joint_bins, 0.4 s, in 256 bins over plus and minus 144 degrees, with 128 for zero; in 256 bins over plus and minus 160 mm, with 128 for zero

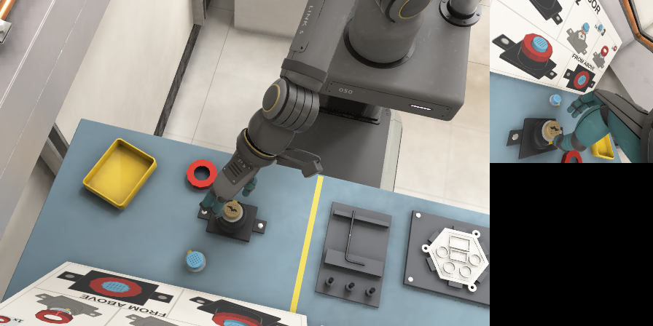R joints 54 21 39 105 -52 32 58, 513 -200 99, 0 0 -100, 75 -66 0, 43, tips 13 11 104, 18 68 105, 4 67 105. Torso joints 480. Base. Camera 815 -124 929, -41 -8 -91, -24 97 2

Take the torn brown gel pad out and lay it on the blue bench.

124 130 123 130 121 125 136 109 128 133 128 128 124 128 128 124 128 128 128 128 128
